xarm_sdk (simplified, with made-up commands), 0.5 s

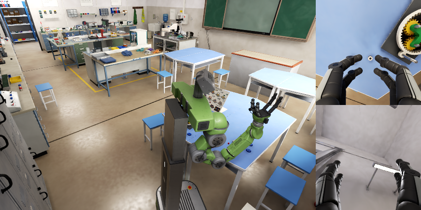R 326 -238 763, -8 -8 99, -99 -8 -9, 126, tips 18 -74 147, 18 74 147, -18 74 147, -18 -74 147. L 251 760 88, -1 -2 -100, -53 -84 2, 29, tips 18 22 147, 18 -22 147, -18 -22 147, -18 22 147. Base. Camera -426 -949 1233, 17 84 -51, 98 -19 0
right.set_servo_cartesian([325.9, -237.8, 763.2, -5.2, -4.2, 94.9])
right.set_gripper_position(850)
right.move_thumb(18.4, -73.9, 146.6)
right.move_index(18.4, 73.8, 146.7)
right.move_middle(-18.4, 73.8, 146.7)
right.move_ring(-18.4, -73.8, 146.7)
left.set_servo_cartesian([250.8, 759.8, 88.0, 178.8, -0.1, -32.3])
left.set_gripper_position(194)
left.move_thumb(18.1, 22.5, 146.6)
left.move_index(18.4, -22.3, 146.7)
left.move_middle(-18.4, -22.0, 146.7)
left.move_ring(-18.4, 21.8, 146.9)
base.move(0.0, 0.0, 0.0)

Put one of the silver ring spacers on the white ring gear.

right.set_servo_cartesian([324.9, -238.4, 763.3, -5.3, -4.3, 94.9])
right.move_thumb(18.4, -73.8, 146.7)
right.move_index(18.4, 73.6, 146.7)
right.move_middle(-18.4, 73.6, 146.7)
right.move_ring(-18.4, -73.6, 146.7)
left.set_servo_cartesian([215.4, 763.6, 58.0, 179.7, 0.3, -26.9])
left.set_gripper_position(196)
left.move_thumb(18.1, 21.9, 147.0)
left.move_index(18.4, -22.4, 146.7)
left.move_middle(-18.4, -22.4, 146.6)
base.move(0.1, 0.3, 0.0)
